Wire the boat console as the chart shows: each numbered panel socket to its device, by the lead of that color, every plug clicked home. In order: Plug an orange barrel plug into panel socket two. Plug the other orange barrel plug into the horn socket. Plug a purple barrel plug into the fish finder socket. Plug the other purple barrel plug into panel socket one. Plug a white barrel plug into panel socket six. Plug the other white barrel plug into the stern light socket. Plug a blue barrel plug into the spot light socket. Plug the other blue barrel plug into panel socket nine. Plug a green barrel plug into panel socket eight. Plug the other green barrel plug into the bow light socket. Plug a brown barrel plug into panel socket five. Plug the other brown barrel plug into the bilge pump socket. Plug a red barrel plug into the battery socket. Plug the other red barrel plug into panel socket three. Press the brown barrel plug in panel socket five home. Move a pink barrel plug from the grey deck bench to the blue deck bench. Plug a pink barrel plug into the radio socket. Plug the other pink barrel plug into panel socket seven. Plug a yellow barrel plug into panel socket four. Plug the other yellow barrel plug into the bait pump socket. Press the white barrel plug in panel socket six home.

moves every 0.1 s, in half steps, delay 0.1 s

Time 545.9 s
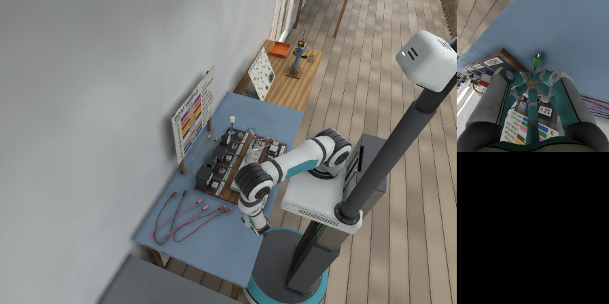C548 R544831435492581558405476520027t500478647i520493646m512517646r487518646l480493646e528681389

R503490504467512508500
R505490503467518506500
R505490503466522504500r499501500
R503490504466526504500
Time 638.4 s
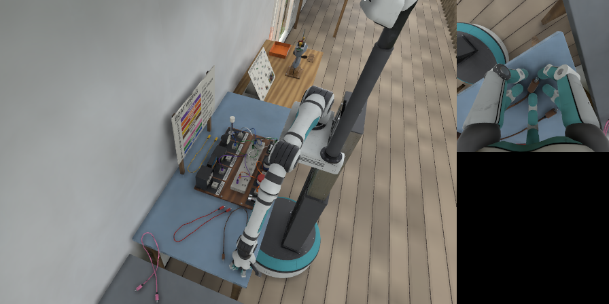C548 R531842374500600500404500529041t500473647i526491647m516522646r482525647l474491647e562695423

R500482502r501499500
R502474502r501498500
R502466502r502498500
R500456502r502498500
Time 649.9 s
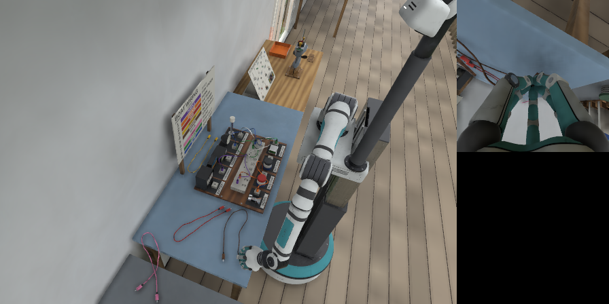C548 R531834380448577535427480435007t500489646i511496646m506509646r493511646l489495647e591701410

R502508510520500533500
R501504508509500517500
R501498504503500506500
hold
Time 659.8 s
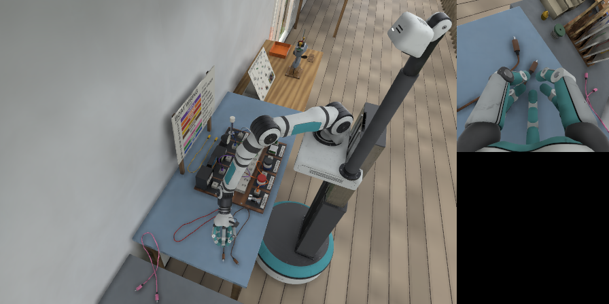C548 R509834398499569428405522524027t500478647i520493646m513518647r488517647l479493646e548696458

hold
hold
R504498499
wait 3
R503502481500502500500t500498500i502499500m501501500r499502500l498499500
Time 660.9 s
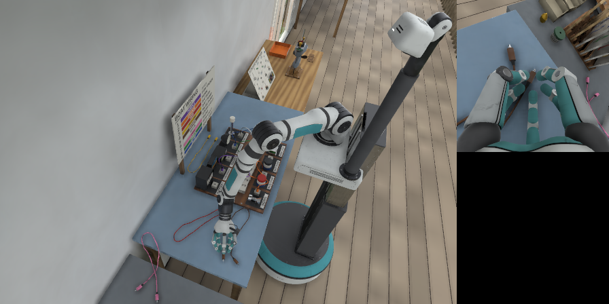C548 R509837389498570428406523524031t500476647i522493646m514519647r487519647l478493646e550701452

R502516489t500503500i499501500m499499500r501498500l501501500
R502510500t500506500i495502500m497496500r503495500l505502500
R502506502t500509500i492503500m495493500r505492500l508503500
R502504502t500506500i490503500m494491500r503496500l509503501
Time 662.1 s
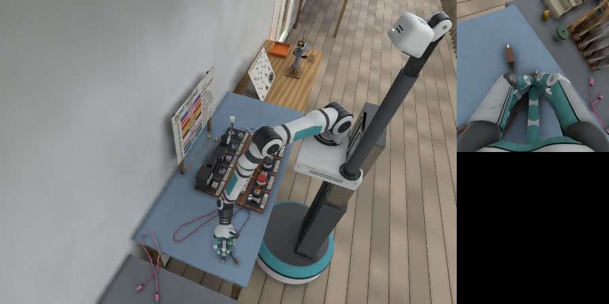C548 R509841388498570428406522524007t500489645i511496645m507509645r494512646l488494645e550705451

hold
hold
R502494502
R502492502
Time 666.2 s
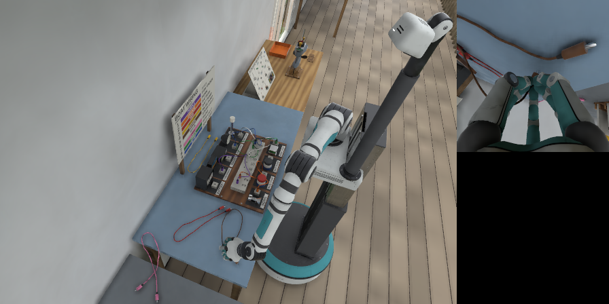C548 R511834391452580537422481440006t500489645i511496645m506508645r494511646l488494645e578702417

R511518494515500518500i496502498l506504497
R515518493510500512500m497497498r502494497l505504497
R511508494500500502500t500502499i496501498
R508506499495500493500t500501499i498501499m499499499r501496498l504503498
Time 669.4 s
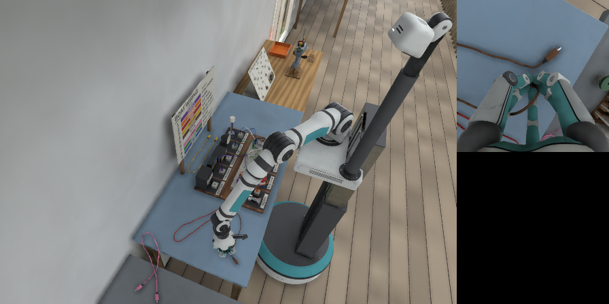C548 R512836390513599490417505444012t500486647i513495647m508512647r491511647l487496647e559697436

R501494504508500509500t500506497i492503495m495493495r505493495l508503495
R499494504508500511500
R497494505508500511500t500503498r504496497
R497496505508500509500r503497498
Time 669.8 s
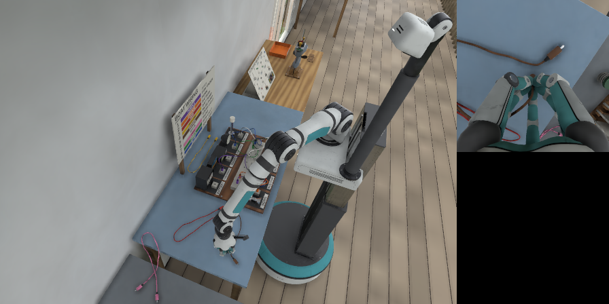C548 R512835391507600495417503444004t500490645i509497645m506508645r494508644l490497645e560695435

R497496505506500509500m497496497r503496498l505502497
Rt500503499
Ri494502497m497495497l506502497
hold
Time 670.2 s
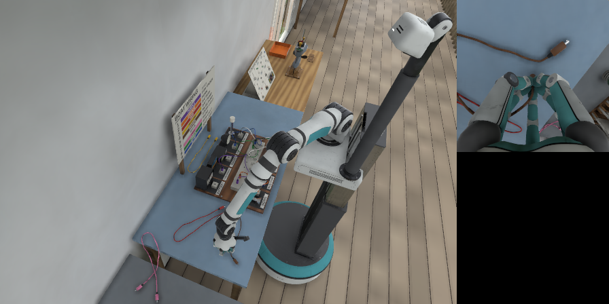C548 R510835391501600499417500444004t500490645i509497645m506508644r494508644l491497644e562694434

Rt500503498m496495497
Rt500505497i491503495m494493495r505493495l509503495
R502496502502500502500t500509495i486504492m492489492r508489492l514504492
Rt500509494i485505490m491488490r509489491l515505490
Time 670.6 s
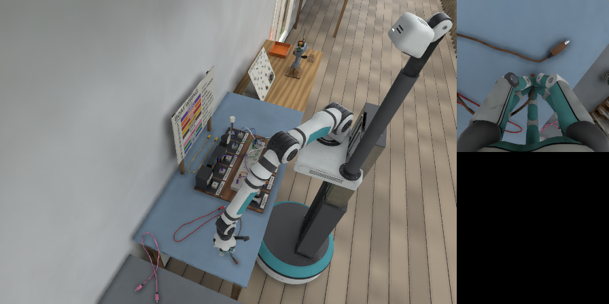C548 R510835391501600499417500444003t500490645i509497645m505507644r494507644l491497645e562694434

Rt500510494i485505490m491487490r509488491l515505490
R502496502500500502500t500511494i484505489m490486489r510487490l516505489
Rt500511493i483505488m489485488r510486489l517506488
R502494502t500512492i481506487m489485487r511485487l518506487
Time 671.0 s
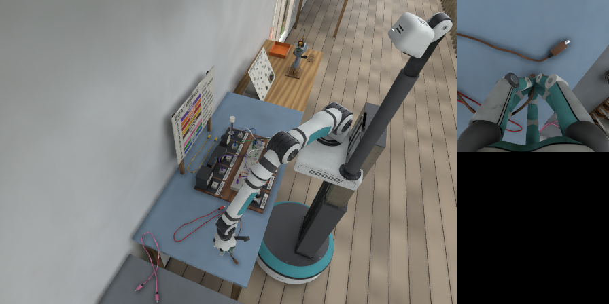C548 R510834391500600500417500444002t500491645i508497645m505507645r495507644l492497645e562694433

R502488502t500513492i480506486m488484486r512484487l520506486
R502482502t500514491i479507485m487483485r512483486l521507485
R502474500i478507484m487482484r513483485l522507484
R502470502t500515490i478507483r514482484l522507483
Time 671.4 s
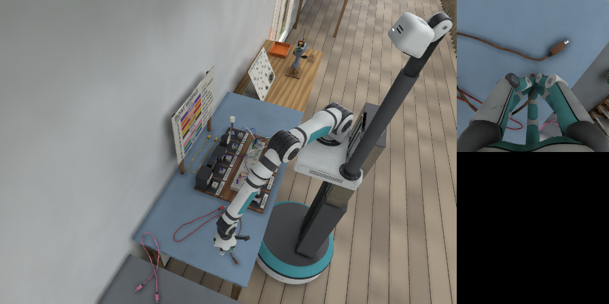C548 R510832391500600500417500444001t500491645i508497645m505507645r495507645l492497645e562692434

R502480502m486481483
hold
hold
hold
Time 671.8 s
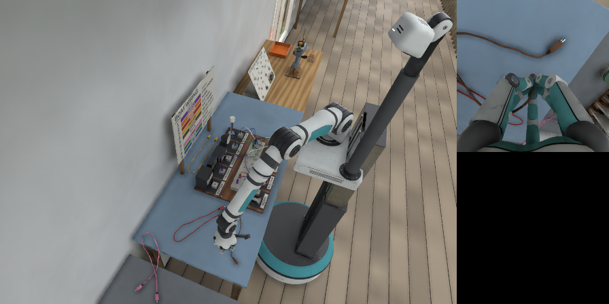C548 R510829391500600500417500444001t500491645i508497645m505507645r495507645l492497645e563689434

R503470504500498502500t500518487i473509478m484478478r516478479l527509478
R505442505501494504500t500520486i472509476m483476476r517477477l528509476
R509422515506486509500t500520485i471509475m482476475r518476476l529510475
R512414530512476512500t500521485i470510474m482475474r518476475l530510474
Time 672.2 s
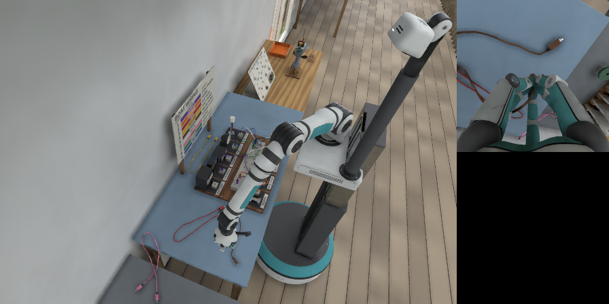C548 R511819393496600502420498440001t500492645i508497645m505507645r495507645l492497645e565678435

R518416556519470513500t500521484i469510472m481474473r519475473l531510473
R527428582523464512500t500522483i468510471m481474472r519474472l531510471
R532448600526462509500t500523482i468510470m480473470r520474471l532510470
R534468610528460509500i467511469m480472469r520473470l533511469
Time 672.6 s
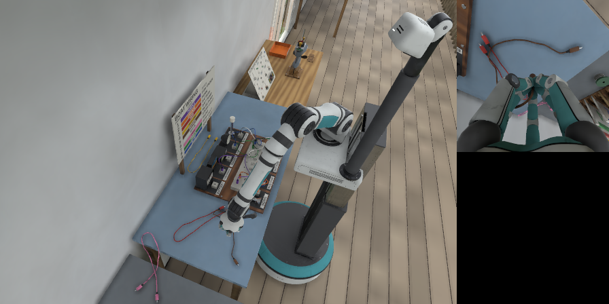C548 R514804407486598512436500423001t500492644i508497645m505507645r495507645l492497645e570664439

R533484614527458505500t500524481i466511468m479472468r521472469l534511468
R533492616527458503500i466511467m479471467r521472468l534511467
R536498617527456501500t500525479i465511465m478470465r521471466l535511465
R536500617524456498500i464511464r522471465l536512464
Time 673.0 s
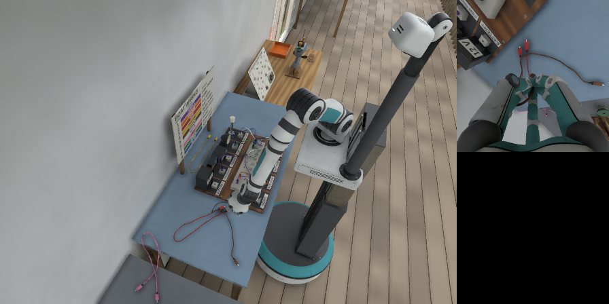C548 R521801432476594525463515408001t500492644i508497645m505507645r495507645l492497645e574653445

R536500617521458494500t500526478i464512463m478469463r522470464l536512463
R536498619519460492500i463512462m477469462r523469463l537512462
R534498620513464492500
R534498620508468490500
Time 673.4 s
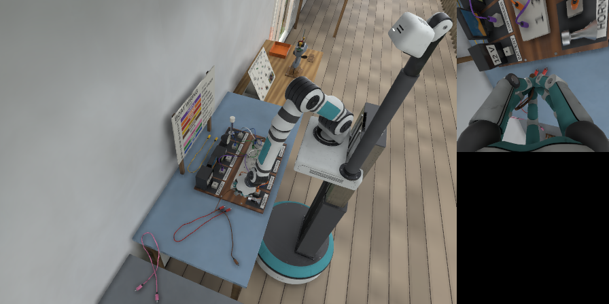C548 R529801461472591529497530405001t500492644i508497645m505507645r495507645l492497645e573646457

R536500619506472489500
R534498618504478487500
R534498618502484487500
R534500620498488490500
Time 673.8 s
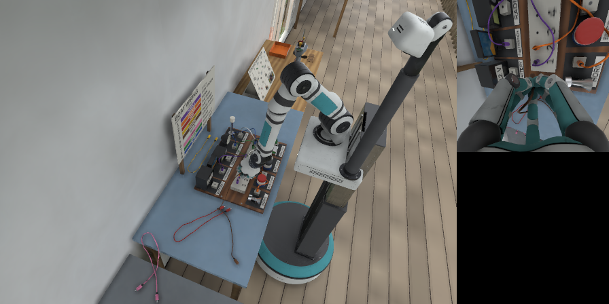C548 R535801484475593527516532406001t500492644i508497645m505507645r495507645l492497645e570643470

R534502620497494492500
R533506616497498492500
R534518608497502492500
R530532596495502493500
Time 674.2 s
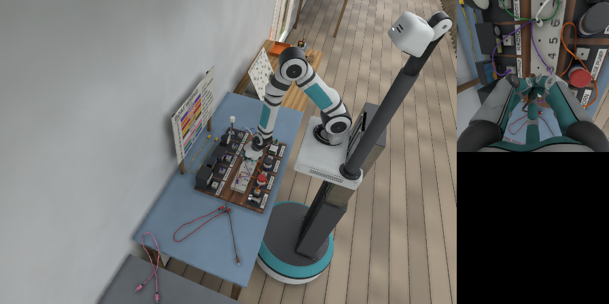C548 R543803513481596523521527406001t500492644i508498645m505507645r495507645l492497645e568643497

R522548573495500493500
R515560546497498492500
R508558523499498492500
R504548509499500494500
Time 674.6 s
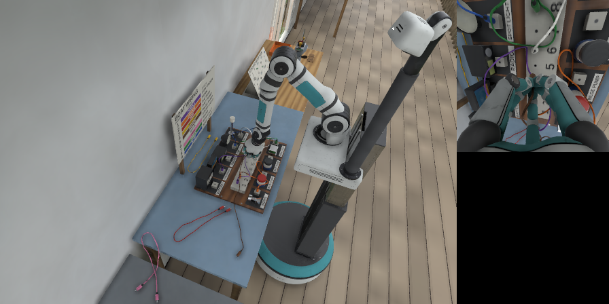C548 R546816524487597519524522405001t500492644i508498645m505507645r495507645l492497645e562653510

R503526504
hold
hold
hold
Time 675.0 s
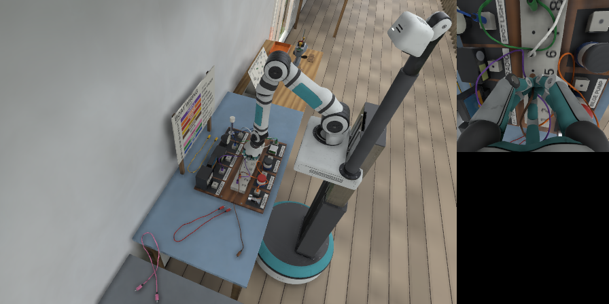C548 R546819524488597519524521405001t500492644i508498645m505507645r495507645l492497645e560656511

hold
hold
R500498500
hold
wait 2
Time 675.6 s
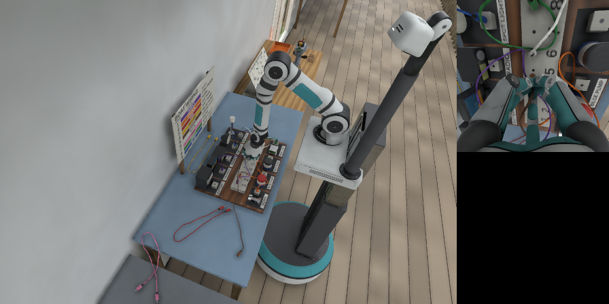C548 R546819524488597519524522405001t500492644i508498645m505507645r495507645l492497645e560656510

hold
hold
hold
hold
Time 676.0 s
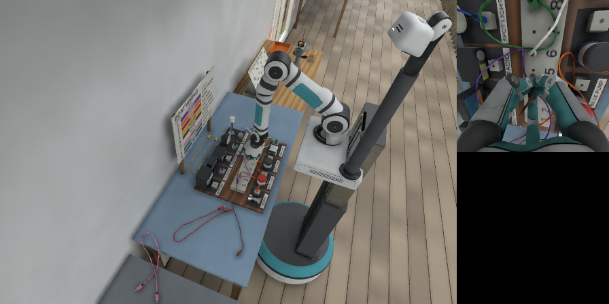C548 R546819524488597519524522405001t500492644i508498645m505507645r495507645l492497645e560656510

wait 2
R502504502
R503510504
R503512506
R503512504
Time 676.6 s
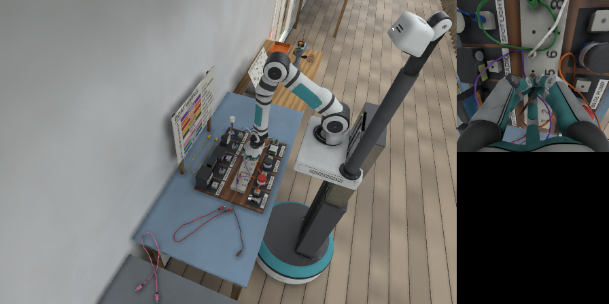C548 R546821525488597519524522405001t500492644i508498645m505507645r495507645l492497645e559658511

R502510502
R502508502
R500508500
R500508500
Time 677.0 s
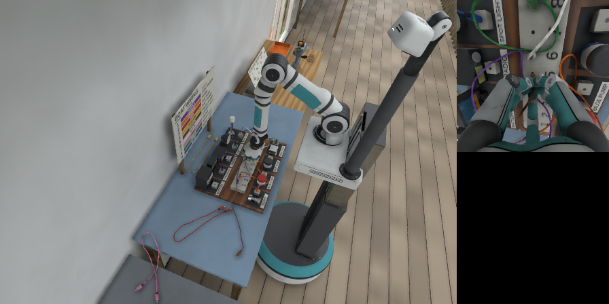C548 R546823525488597519524521405001t500492644i508498645m505507645r495507645l492497645e558660512

R502506502
R501506506
R496506513
R493504520
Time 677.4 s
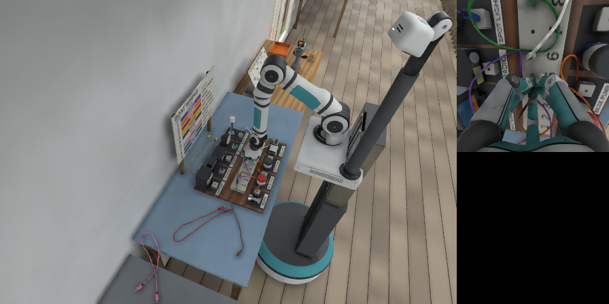C548 R546825525488597519524521405001t500492644i508498645m505507645r495507645l492497645e557662512

R493512518
R493520516
R494522513
R494524513
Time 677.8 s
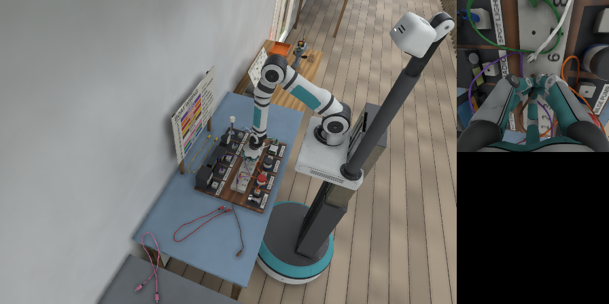C548 R545825526488598518524520405001t500492644i508498645m505507645r495507645l492498645e557662514

hold
R494520511
R496508511
R496500511
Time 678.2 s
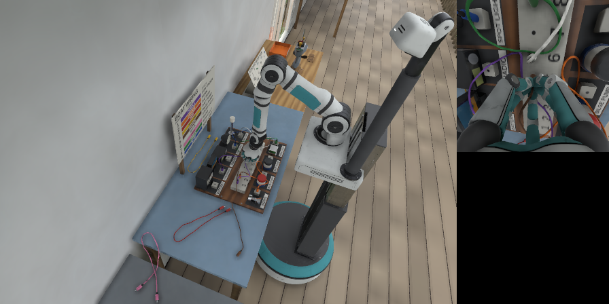C548 R545825526488598517524520405001t500492644i508498645m505507645r495507645l492497645e557663514

R496498511
hold
hold
hold
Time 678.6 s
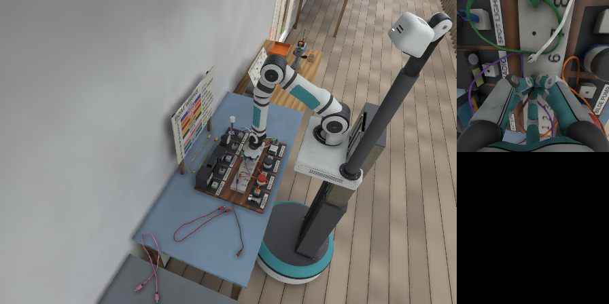C548 R545825526489598517524519405001t500492644i508498645m505507645r495507645l492498645e557662514

hold
R496496509
R496494509
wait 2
R499502504
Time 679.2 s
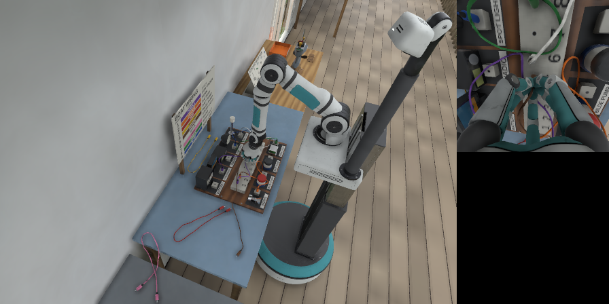C548 R545825526489598517524519405001t500492644i508498645m505508645r495507645l492498645e557662514

R502510502
R502512502
R500514502
R501514504
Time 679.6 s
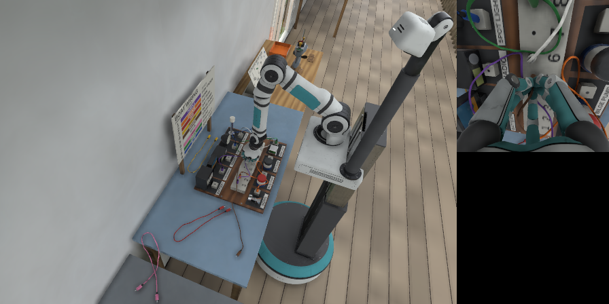C548 R545825526488598518524520405001t500492644i508498645m505507645r495507645l492497645e557663514

R501512504
R501508504t500518485i472509474m483476474r517477474l528509474
R501502504t500501497i493502493m496494493r504494493l507502493
R501498504t500488502i510497501m506508501r494509501l490497501
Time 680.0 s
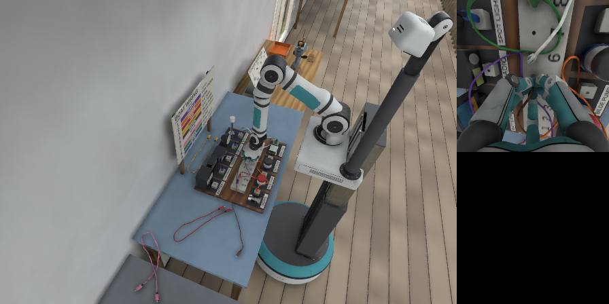C548 R545825526488598518524521405001t500491644i508497645m505507645r495507645l491497645e557663513

R501496504t500487503i513496502m508511503r492511503l487496502
R504492501t500488503i514496503m509512504r492513504l486496503
R504492499t500496501i507498502m504506502r496506502l493498502
R502492500r499501500l499500500
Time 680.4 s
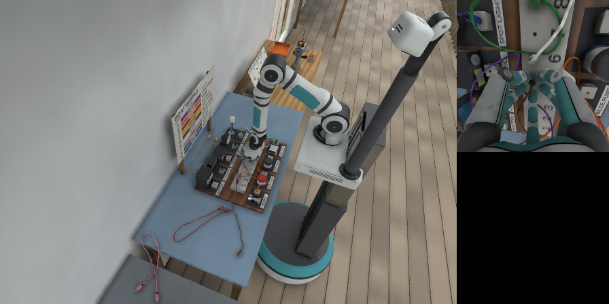C548 R545825526488597519524521405028t500478647i521493646m513517647r487518647l479493646e557662513

R502488502i499500500m500499500l501500500
R502480502
R502474502
R502464500
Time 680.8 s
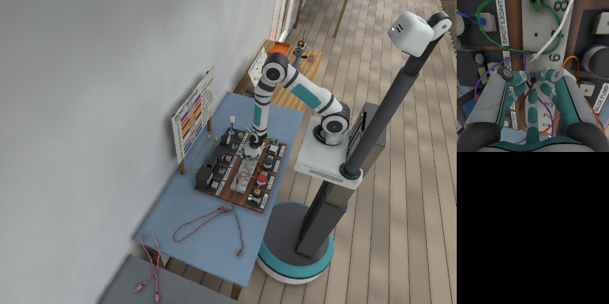C548 R545821526488597519524522405028t500478647i521493647m513517647r487518647l479493647e559658512

R502454502
R502448502
R504450499
R502470500
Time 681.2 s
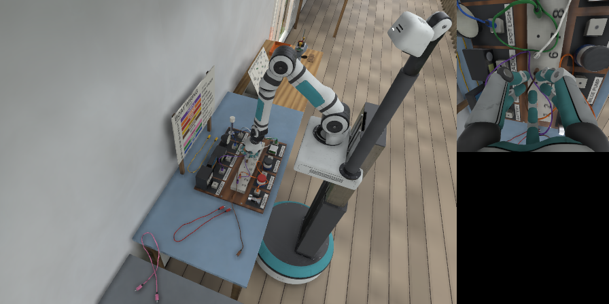C548 R545810526488597519524522405028t500478647i521493647m513517647r487518646l479493647e566648510

hold
R502500502
hold
hold
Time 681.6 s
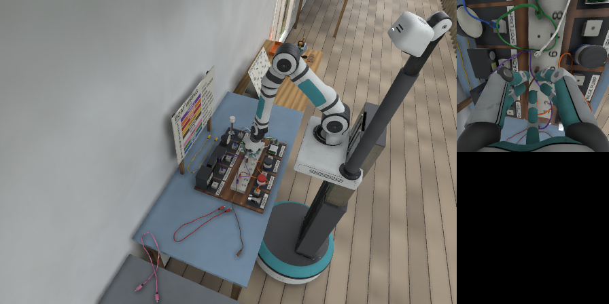C548 R545809526488597519524522405028t500478647i521493647m513517647r487518646l479493647e567647510

hold
R502498502
R503498504
hold
hold
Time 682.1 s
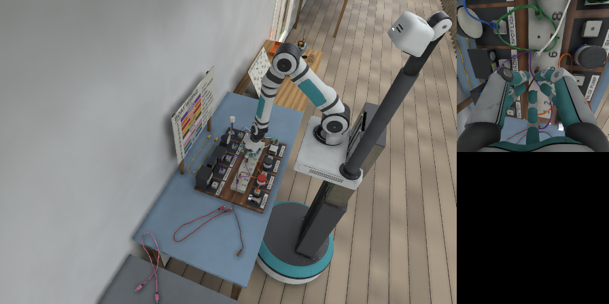C548 R545809526488597519524522405028t500478647i521493647m513517647r487518646l479493647e567647510

hold
B499501500
B498504500
B496509500
B494514500
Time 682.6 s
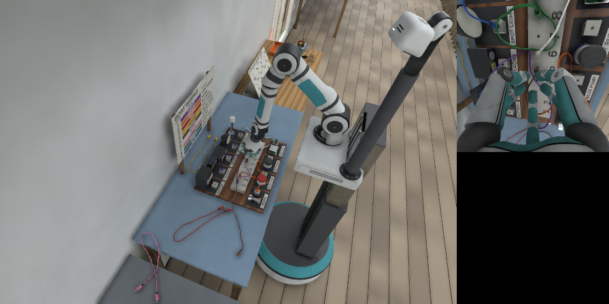C548 R545809525488597519524521405028t500478647i521493647m513517647r487518646l479493647e567647509

B491518500
B489522500
B487527500
B485531500
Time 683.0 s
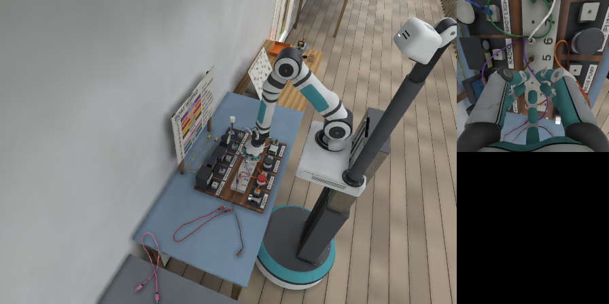C548 R546809516488597519524521405028t500478647i521493647m513517647r487518646l479493647e568647501

B483534500
B482537500
B481540500
B479543500
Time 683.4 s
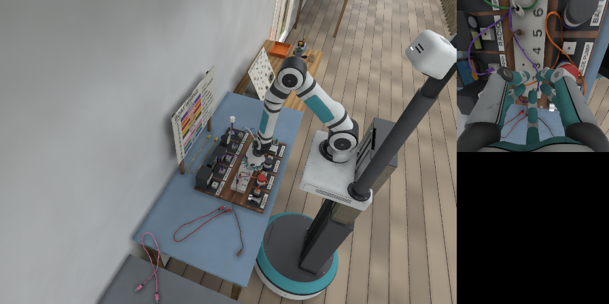C548 R547809496488597519524521405028t500478647i521493647m513517647r487518646l479493647e569647479

B478545500
B477547500
B476549500
B476550500
